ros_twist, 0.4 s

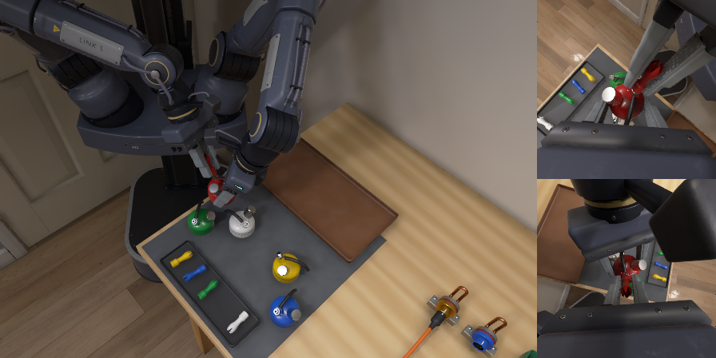R 414 132 179, 38 33 -86, 82 -56 15, 19. L 439 159 136, -12 -41 -91, -96 29 -1, 59. Camera 953 160 855, -59 11 -80, 10 99 6

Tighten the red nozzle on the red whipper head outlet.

right_twist: {linear: {x: 0.001, y: 0.001, z: 0.001}, angular: {x: -0.01, y: -0.01, z: 0.01}}
right_gripper: {position: 0.013}
left_twist: {linear: {x: 0.000, y: 0.000, z: 0.000}, angular: {x: 0.00, y: 0.00, z: 0.00}}
left_gripper: {position: 0.049}
